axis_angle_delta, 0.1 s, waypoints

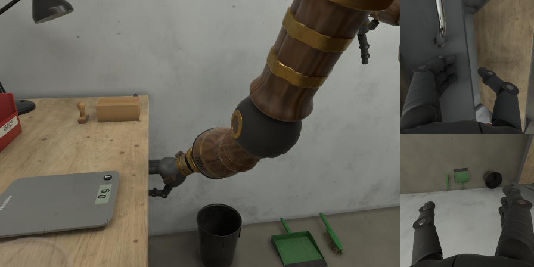R 699 -238 454, 0 0 -100, 0 100 0, 126, tips 0 -75 145, 23 74 147, 0 74 147, -23 74 147. L 559 468 108, 29 78 -56, -19 -52 -83, 41, tips 0 30 144, 23 -28 146, 0 -28 147, -23 -26 146. Camera -113 424 585, 89 -17 -42, -18 -98 2

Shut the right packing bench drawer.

right position: 0.0 0.1 0.0; rotation: -0.96 -0.15 -0.22 0.1
left position: -0.1 1.3 -0.1; rotation: -0.85 -0.44 0.30 0.1; gripper: 4.0; thumb: 0.0 0.0 0.0; index: 0.0 0.0 0.0; middle: 0.0 0.1 0.0; ring: 0.0 -0.2 0.1
